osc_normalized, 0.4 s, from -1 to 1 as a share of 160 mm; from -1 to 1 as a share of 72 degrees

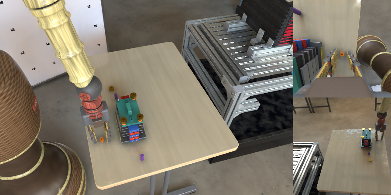R 446 -165 724, 0 0 -100, -99 -16 0, 36. Camera 512 -713 1538, 14 66 -74, 98 -20 1

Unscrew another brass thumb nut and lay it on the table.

[-0.003, 0.006, 0.391, 0.000, 0.000, -0.099, 0.46]
